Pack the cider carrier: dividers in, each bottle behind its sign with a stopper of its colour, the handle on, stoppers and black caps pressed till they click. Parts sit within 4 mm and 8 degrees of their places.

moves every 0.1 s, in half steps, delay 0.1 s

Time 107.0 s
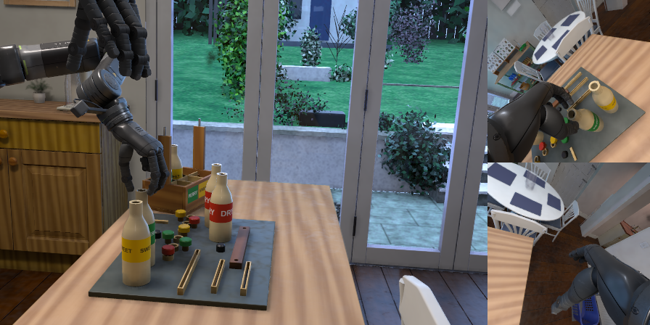C514 R456512416500600500585500447096t515488623i521606624m504606625r487607622l472604602e368499404 L447581517500600500404500529035t515478624i524429625m507429625r490460566l479461560e415513601

L497512501t500495500i500505500m500505500
Lt500495500i500505500m500505500
Lt500500499i500505500m500505500
Lt500501500i500505500m500502500
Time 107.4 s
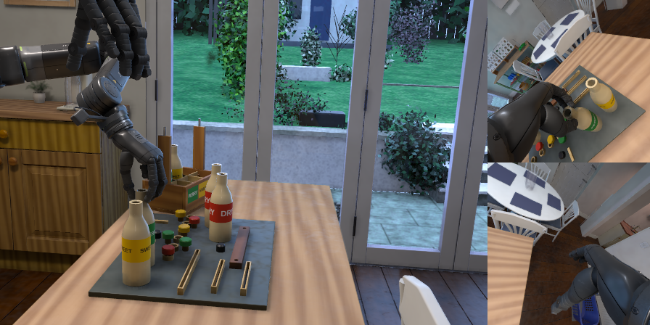C514 R456512416500600500585500447096t515488623i521606624m504606625r487607622l472604602e368499404 L447585517500600500404500529022t515472625i524435625m506435625r490460566l479461560e416515601

Li500506500m500499500
Lt500495499i499502499m500502499
Lt501486497i499505498m500506498r500500498l500500498
Lt502484496m500507498r500500497l501500497
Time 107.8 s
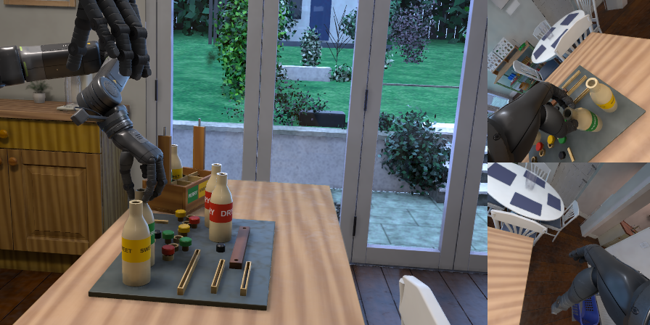C514 R456512416500600500585500447096t515488623i521606624m504606625r487607622l472604602e368499404 L447585517500600500404501529022t515474625i524439626m506436625r490460566l479461560e416515601

Lt502487497
Lt502486496i498507498m500507497r500500497l501500497
L499492502t502484495i498508497m500508497r500500497
L499470502t502483495l500500497
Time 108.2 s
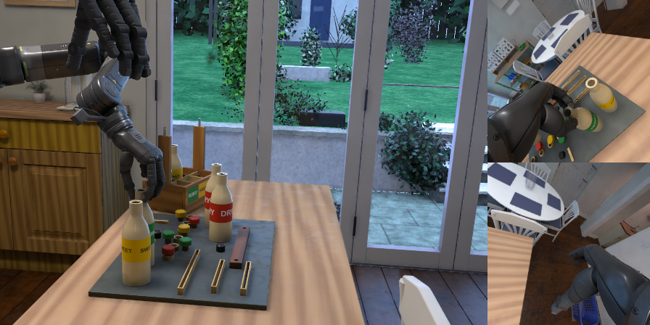C514 R456512416500600500585500447096t515488623i521606624m504606625r487607622l472604602e368499404 L447585517500600500404501529019t515471624i524439625m506437625r490460563l479461557e416515601

L501442505t502482495i498509497m500509497r500500497e490466508
L504422524t502480493i498510496m499510495l500500498e480460530
L509416550t502478492i498512496m499511495r500499497l500499498e468464549
L515436575t502477492e460480567
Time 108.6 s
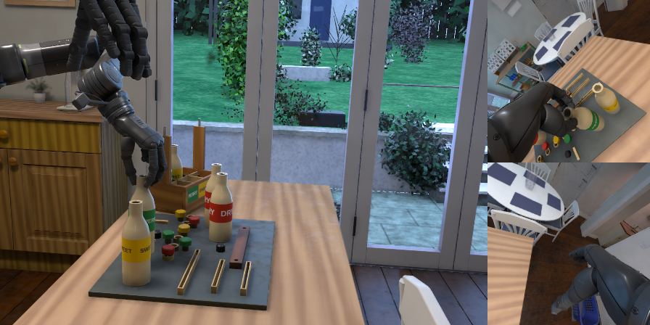C514 R456512416500600500585500447096t515488623i521606624m504606625r487607622l472604602e368499404 L448575519501600500404501529018t515471624i523439625m506437625r490460560l479461554e413509604

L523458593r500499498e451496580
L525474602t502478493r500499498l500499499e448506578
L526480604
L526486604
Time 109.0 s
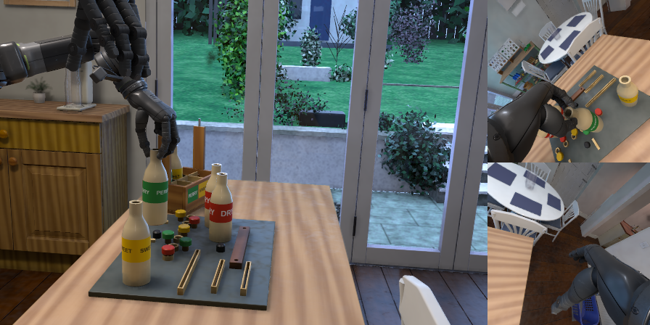C514 R456512416500600500585500447096t515488623i521606624m504606625r487607622l472604602e368499404 L452565537500600500404501529017t515470624i524439625m506438625r490459557l479460552e403507620

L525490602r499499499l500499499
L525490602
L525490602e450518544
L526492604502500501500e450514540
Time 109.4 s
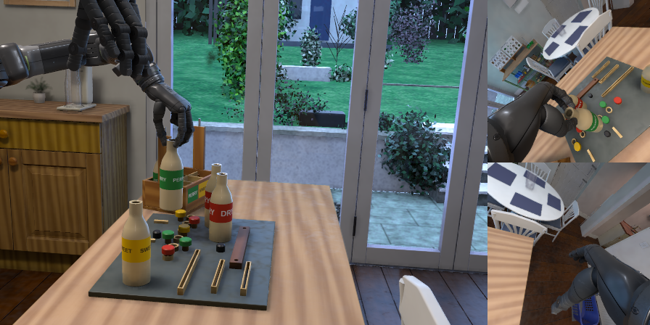C514 R456512417500600500585500447096t515488623i521606624m504606625r487607622l472604602e368499404 L457563557500600499404501529017t515470624i524439625m506438625r490458556l478459551e391513634

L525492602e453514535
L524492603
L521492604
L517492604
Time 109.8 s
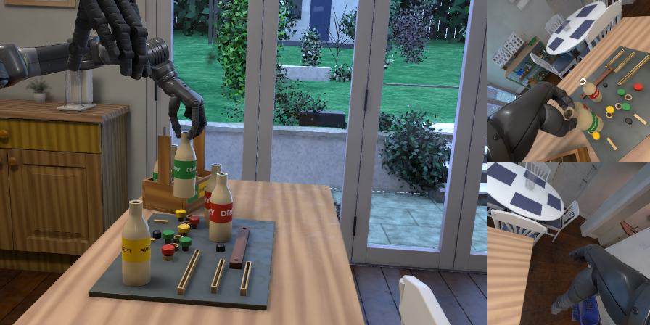C514 R456512417500600500585500447096t515488623i521606624m504606625r487607622l472604602e368499404 L464562582500600500404500529017t515470624i524439625m506438625r490458556l478458551e381516641

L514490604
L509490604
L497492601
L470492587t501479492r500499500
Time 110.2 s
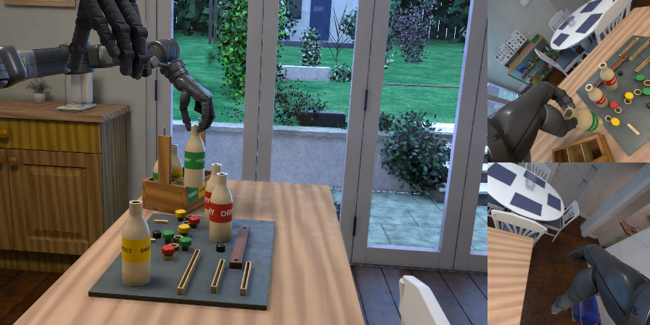C514 R456512417500600500585500447096t515488623i521606624m504606625r487607622l472604602e368499404 L467561602500600500404500529017t515470624i524439625m506438625r490458556l478458551e374520646

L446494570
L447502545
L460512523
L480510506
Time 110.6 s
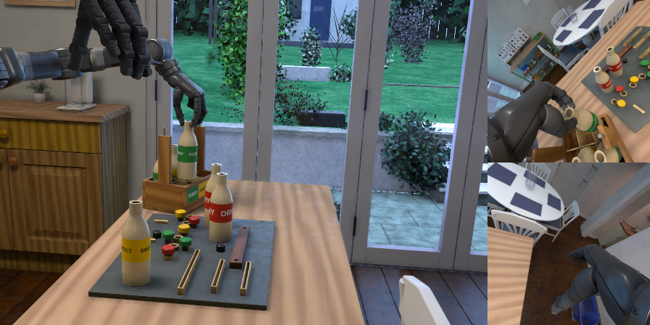C514 R456512417500600500585500447096t515488623i521606624m504606625r487607622l472604602e368499404 L461561620500600500404500529017t515470624i524439625m505438625r490457556l478458551e363525650

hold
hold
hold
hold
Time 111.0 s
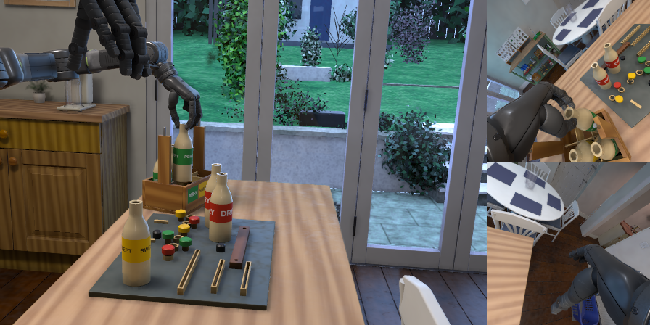C514 R456512417500600500585500447096t515488623i521606624m504606625r487607622l472604602e368499404 L457563622500600500404500529017t515470624i524439625m505438625r490457556l478458551e360526651

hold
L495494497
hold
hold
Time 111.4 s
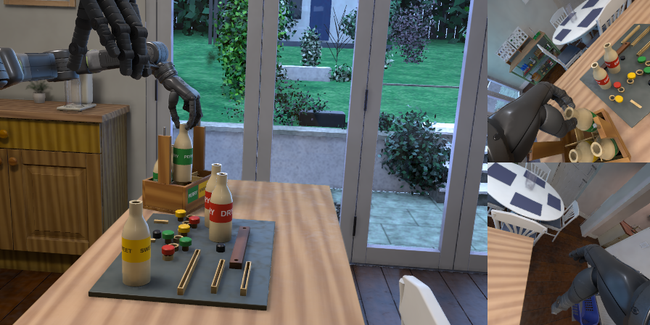C514 R456512417500600500585500447096t515488623i521606624m504606625r487607622l472604602e368499404 L457563622500600500404500529017t515470624i524439625m505438625r490457556l478458551e360526651

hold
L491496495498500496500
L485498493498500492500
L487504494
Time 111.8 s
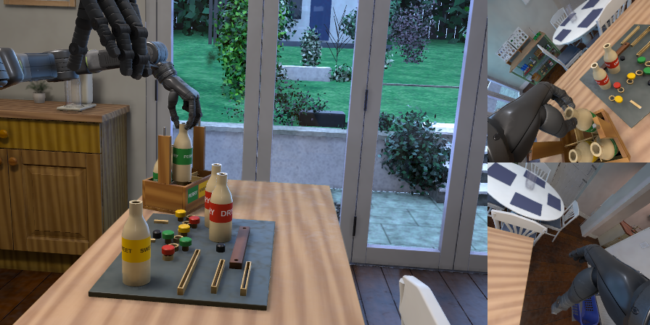C514 R456512417500600500585500447096t515488623i521606624m504606625r487607622l472604602e368499404 L457563622501600499404501529017t515470624i524439625m505438625r490457556l478458551e359527651

L492512498
L497518498
L499516497
L499508497
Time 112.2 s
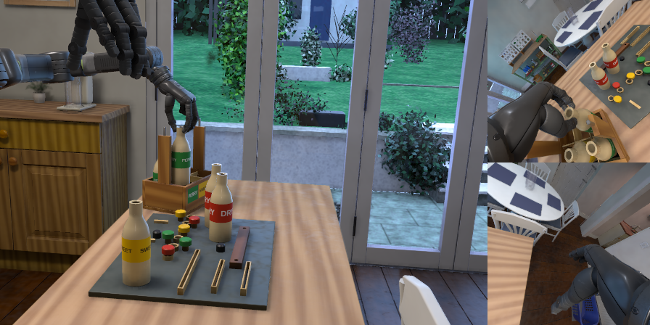C514 R456512417500600500585500447096t515488623i521606624m504606625r487607622l472604602e368499404 L455566621503600499404503529017t515470624i524439625m505438625r490457556l478458551e357528651

hold
hold
hold
L498512499
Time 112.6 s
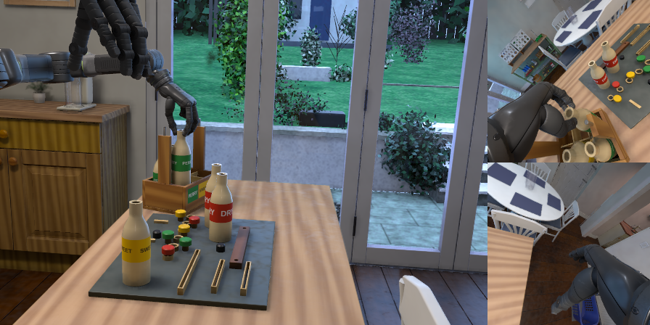C514 R456512417500600500585500447096t515488623i521606624m504606625r487607622l472604602e368499404 L455568621503600499404503529017t515470624i524439625m505438625r490457556l478458551e357528651

L498530499
L498548499
L497552498
L497548498
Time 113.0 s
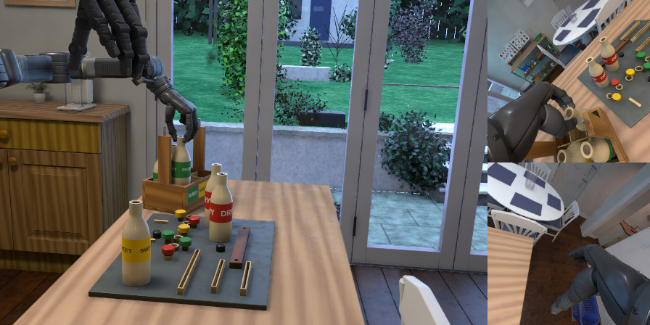C514 R456512417500600500585500447096t515488623i521606624m504606625r487607622l472604602e368499404 L455574621503600499404503529017t515470624i524439625m505438625r490457556l478458551e356528651

L498540499t500484495i498509497m500509496
L498526499t500495499i499503499m500503499
L497514498t500501500i500499500m500499500
L497506498t500501500i500498500
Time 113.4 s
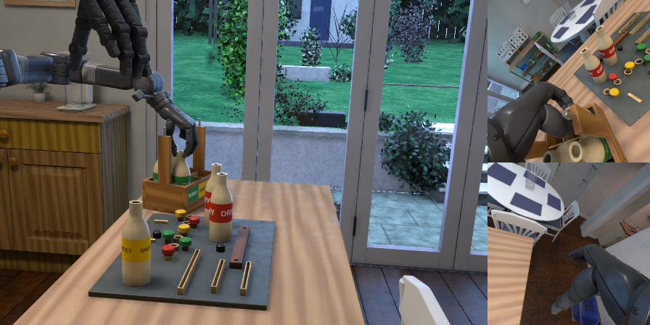C514 R456512417500600500585500447096t515488623i521606624m504606625r487607622l472604602e368499404 L456584621503600499404504529018t514471624i524439625m505438625r490457556l478458551e357528651

Lt500501500i500498500m500498500
Lt500502500i500498500m500498500
Lt500503500i500496500m500496500
Li500497500
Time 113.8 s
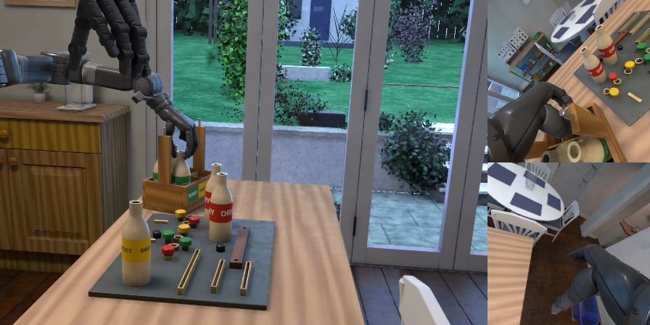C514 R456512417500600500585500447096t515488623i521606624m504606625r487607622l472604602e368499404 L455585621503600499404504529022t514473624i524436625m505435625r490457556l478458551e357528651

Lt501501500i500496500r500502502l500501501
L497482498t501503500i500494500m500496500r500503504l501502505
L499454497i500495500m501496500r500502506l500501504
L519440488l500501503
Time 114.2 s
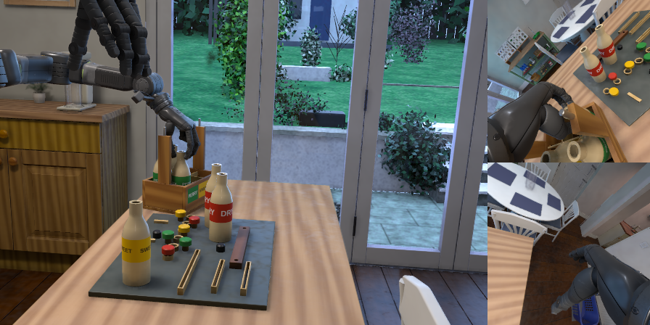C514 R456512417500600500585500447096t515488623i521606624m504606625r487607622l472604602e369499404 L455585621503600499404503529028t515475624i524432625m505432625r490458557l478459551e357528651

L554452469l500500502
L567470443r500500502
Re500502500 L549486415r500500502l501500502e571470475
L523492397r500500502
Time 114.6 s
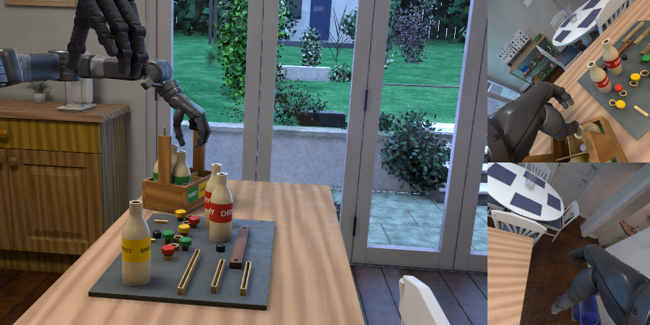C514 R455512417500600500585500447096t515488623i521606624m504606625r487607622l472604602e368499404 L464575615503600499404503529035t515478624i524428625m506428625r490460562l478460556e366525649

L503492392500500500500r500500502l500500502
L487498389r500500502l500500502
L483496389
L482496391
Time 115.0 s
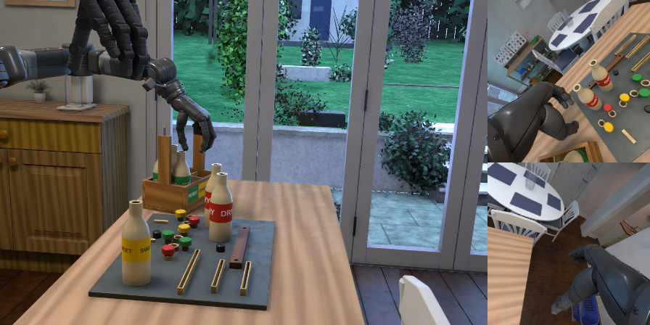C514 R456512417500600500585500447096t515488623i521606624m504606625r487607622l472604602e369499404 L467574592502600499404503529035t515478624i524428625m506428625r490460565l478460558e377520644

L480496390l501501501e551478466
L478496390502500501500e554474460
L475496391e555474456
L475496391499500502500
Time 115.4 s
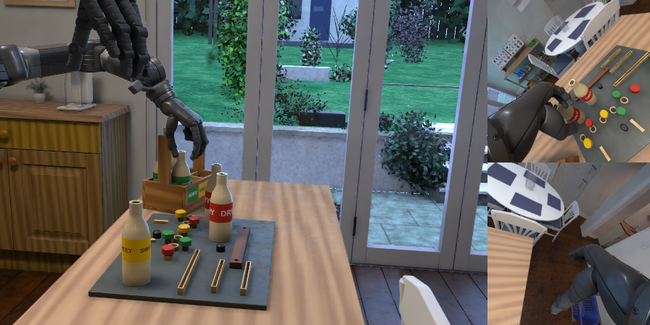C514 R456512417500600500585500447096t515488623i521606624m504606625r487607622l472604602e369499404 L464574572502600499404503529035t515478624i524428625m506428625r490460566l479461559e388516637

L475496391
L476496392
L476498392e560480424
L475496391e557478418
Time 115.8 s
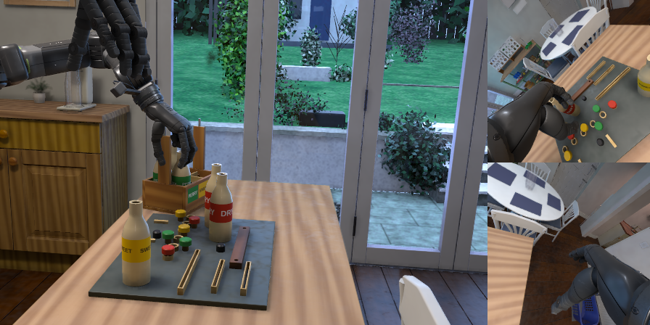C514 R456512416500600500585500447096t515488623i521606624m504606625r487607622l472604602e369499404 L458573546502600500404502529035t515478624i524428625m506428625r490460566l479461560e401512625

L475496394502500501500e553482413
L475498394e550492406
L476498392499500502500e543492407
L475502394e537494401
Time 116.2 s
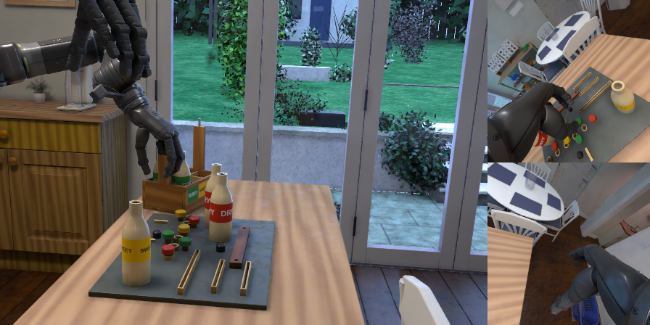C514 R456512416500600500585500447096t515488623i521606624m504606625r487607622l472604602e368499404 L454573526501600500404501529035t515478624i524428625m506428625r490460566l479461560e412508606

L478504398e530498401
L480506413e521502415
L485510437
L491506464
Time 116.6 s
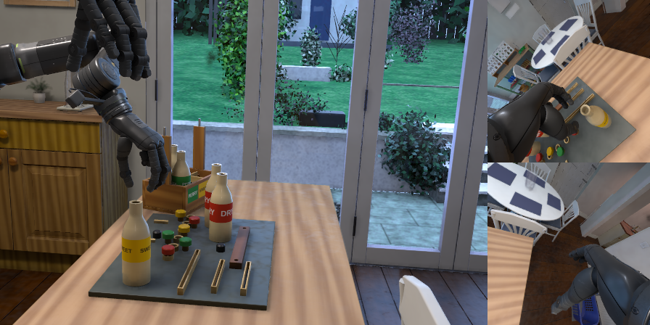C514 R456513416500600500585500447096t515488623i521606624m504606625r487607622l472604602e368499404 L449574503500600500404500529035t515478624i524428625m506428625r490460566l479461560e419508586

L496504488
hold
hold
hold
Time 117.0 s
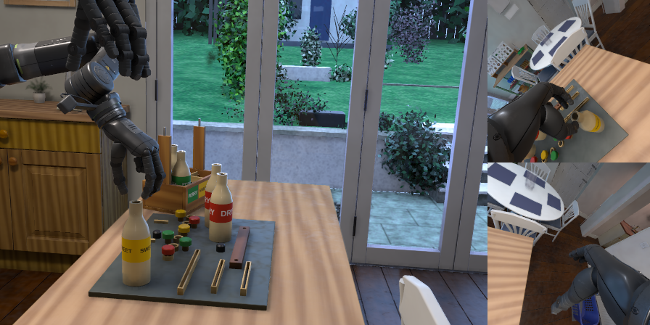C514 R456512416500600500585500447096t515488623i521606624m504606625r487607622l472604602e368499404 L448576496500600500404500529035t515478624i524428625m506428625r490460566l479461560e420509581

hold
hold
L500498504
hold
